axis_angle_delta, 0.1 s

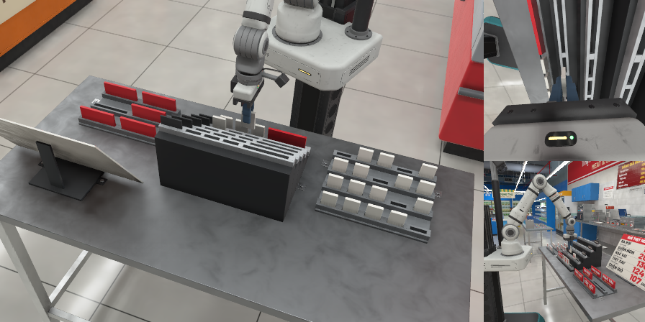R 495 148 126, 0 1 -100, 94 34 0, 7. Base. Camera 1303 768 957, -56 -44 -70, -64 77 3

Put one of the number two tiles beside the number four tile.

position: 1.0 -2.6 -0.9; rotation: -0.86 -0.51 0.04 0.3; gripper: 0.0
base: 0.0 0.0 0.0
